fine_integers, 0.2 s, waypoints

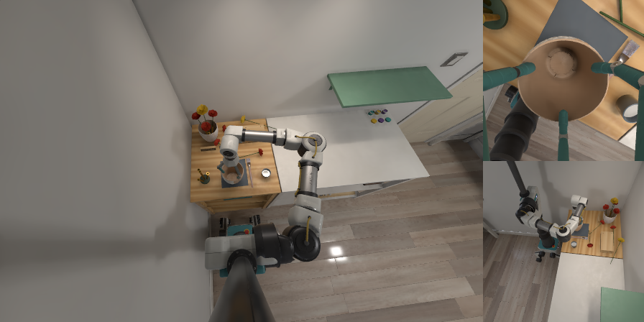R 429 21 943, 0 1 -100, 8 -100 -1, 93, tips 0 -53 199, 45 26 200, -46 26 200. Base. Camera 70 -9 1856, 42 -3 -91, -8 -100 0
42936,2082,94251,-31335,-1244,-8,9282,0,-5313,19924,4534,2637,19972,-4589,2622,19972,0,0,0

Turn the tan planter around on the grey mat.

43204,1565,94156,-30867,-5462,23,12535,0,-6568,19888,6135,3632,19871,-5989,3571,19872,1,-12,1
